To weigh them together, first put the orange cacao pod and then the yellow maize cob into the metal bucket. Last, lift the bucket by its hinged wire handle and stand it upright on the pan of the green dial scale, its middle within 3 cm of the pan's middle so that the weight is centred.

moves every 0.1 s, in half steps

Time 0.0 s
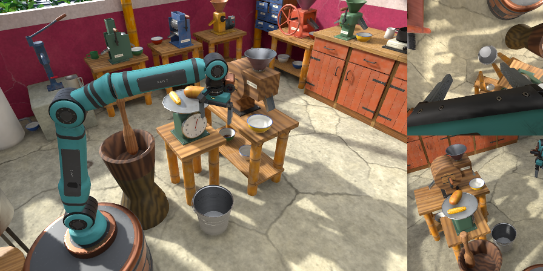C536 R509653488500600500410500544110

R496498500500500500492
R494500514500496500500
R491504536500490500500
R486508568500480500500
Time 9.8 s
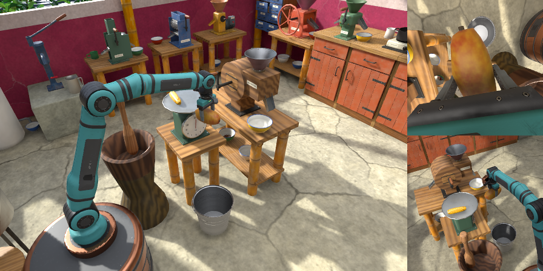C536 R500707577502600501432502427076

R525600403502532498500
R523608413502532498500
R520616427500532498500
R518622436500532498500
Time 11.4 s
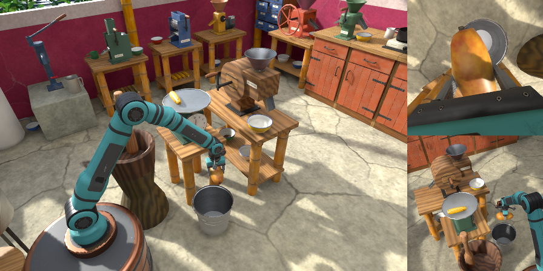C536 R510796552504600503402505482076

R506638498502522498500
R506638498502524498500
R506638498502524500500
R506638498502524500500
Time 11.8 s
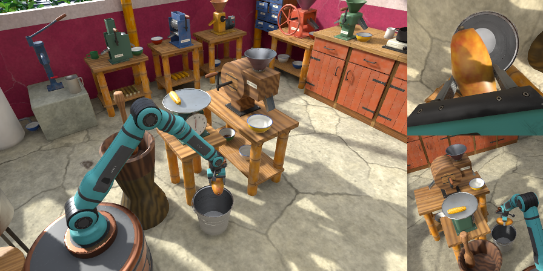C536 R512823551505600503400505497076

R506634498502522500500
R506624498502520498500
R504598498502516498500
R502570498500512498500
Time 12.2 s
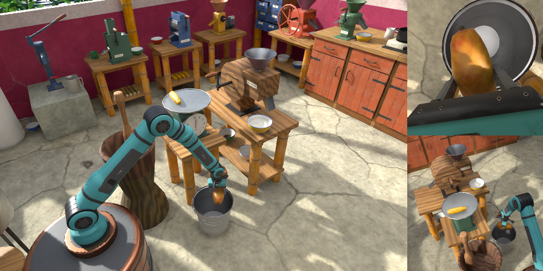C536 R513843551505600503400505508076

R502536500
R500514500
hold
hold
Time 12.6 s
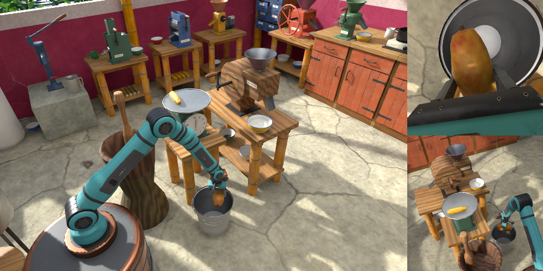C536 R513847551506600503401506510076

R510512498
R518536495
R520572495
R512602496
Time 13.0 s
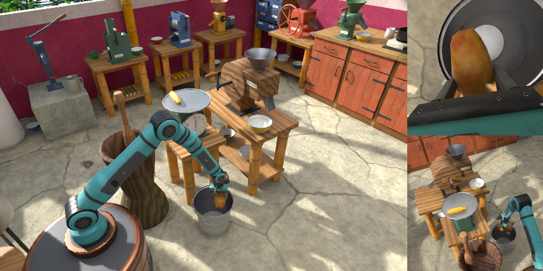C536 R515855550506600503401505510076

R504620500
R500630500
R498634500
R500634500
